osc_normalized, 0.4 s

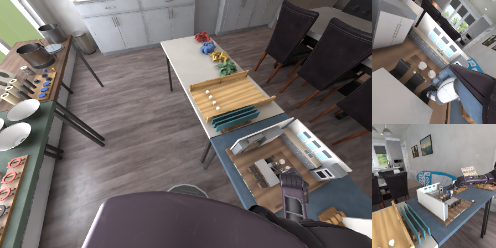R 311 -443 77, 5 -9 -99, 55 -83 10, 2, tips 12 32 104, 19 46 105, 5 46 105, -9 36 47, -18 35 43. Base. Head 10 58. Camera 117 9 733, 52 9 -85, 17 -98 0

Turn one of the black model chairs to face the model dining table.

[-0.003, 0.001, -0.022, 0.000, 0.000, 0.000, 0.97, -0.004, -0.079, 0.025, 0.004, 0.040, 0.014, 0.004, 0.040, 0.021, 0.000, 0.000, 0.000, 0.000, 0.000, 0.000, 0.000, 0.000, 0.000, 0.000, 0.000]
